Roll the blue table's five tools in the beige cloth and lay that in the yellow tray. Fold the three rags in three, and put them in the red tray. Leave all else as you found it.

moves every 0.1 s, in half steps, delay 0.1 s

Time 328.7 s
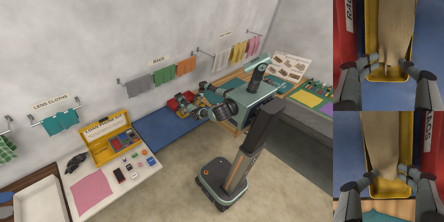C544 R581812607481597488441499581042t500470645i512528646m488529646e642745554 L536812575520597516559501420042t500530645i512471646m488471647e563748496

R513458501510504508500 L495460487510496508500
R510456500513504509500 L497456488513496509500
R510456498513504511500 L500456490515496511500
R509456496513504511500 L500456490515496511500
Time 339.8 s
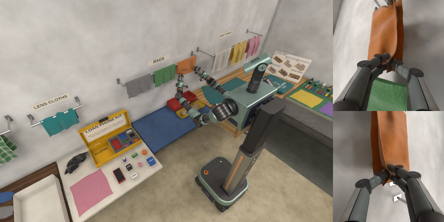C544 R569717632420452537531415457000t500494647i512505647m488505648e659759547 L531717604506457590469585543000t500509646i512495648m488498647e568758486

R518452473483500490500 L516450471483500488500
R513446476483500490500 L513446476485500487500
R509442479485500489500 L509442479487500489500
R508434482485500489500 L508434482487500489500
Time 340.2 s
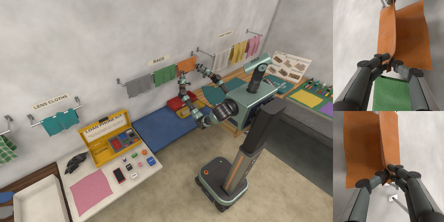C544 R571708629417462541525409466000t500494647i512505647m488505648e661761544 L533708600503466594475591534000t500509646i512496648m488498647e572760484

R506428484485500489500 L506428484485500489500
R504422485485500489500 L506422484485500487500
R505420486485500489500 L504420485485500489500
R505418486486500491500 L503418485487500491500
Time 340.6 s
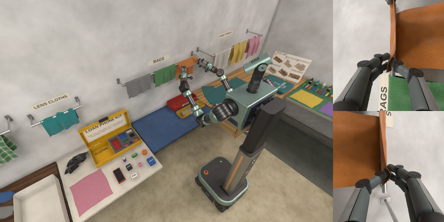C544 R572693626415473544518405475000t500494647i512505647m488505648e657758548 L534693598500476597482595524000t500509646i512496648m488498647e570756490

R505418486490500494500 L503418487490500492500
R505420486495500495500 L503420487
R505416486495500497500 L505416486495500497500
R505416486495500497500 L505416486495500497500
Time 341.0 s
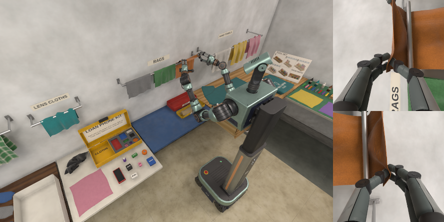C544 R573674623414479546514403481000t500494647i512505647m488505648e651750555 L534674595499482598486597518000t500509646i512496648m488498647e565748497

R505418486497500497500 L505418486
R503418487497500497500 L503418487497500497500
R503418487 L503420487
R503418489496500499500 L503418489497500497500
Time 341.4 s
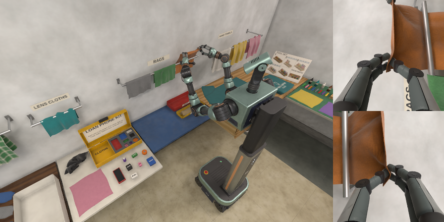C544 R574657621413482546512402483000t500494647i512505647m488505648e645739562 L535657593499484599489598516000t500509646i512496648m488498647e560738504

R503420489495500497500 L503418489495500497500
R503416489497500497500 L503416489
R503416489497500497500 L503418489498500499500
R503416489497500497500 L502416489497500497500
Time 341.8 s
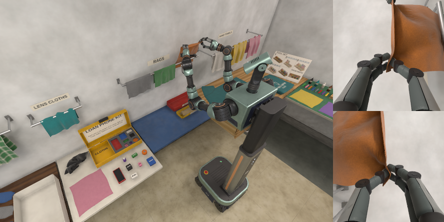C544 R574643620413485547510401486000t500494647i512505647m488505648e640725568 L535642592499486599490599514000t500509646i512496648m488498647e554724510

R502418491495500497500 L502416491495500497500
R502422493 L502422491
R502432493498500499500 L502432493498500499500
R501444496 L501446496
